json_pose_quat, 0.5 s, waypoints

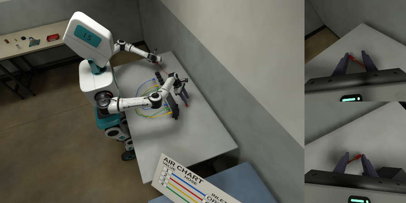R 658 -186 62, 36 -36 -86, -67 -74 3, 48. L 616 411 62, 45 57 -69, 79 -61 1, 48. Base. Camera 221 -841 1102, 12 58 -81, 94 -32 -9
{"right": {"position": [0.658, -0.186, 0.062], "rotation": [0.108, 0.900, -0.345, 0.242], "gripper": 0.048}, "left": {"position": [0.616, 0.411, 0.062], "rotation": [0.168, -0.825, -0.406, -0.356], "gripper": 0.048}, "base": [0.000, 0.000, 0.000]}

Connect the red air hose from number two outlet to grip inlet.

{"right": {"position": [0.654, -0.200, 0.067], "rotation": [0.175, 0.775, -0.556, 0.244]}, "left": {"position": [0.615, 0.420, 0.067], "rotation": [0.267, -0.668, -0.636, -0.279]}}
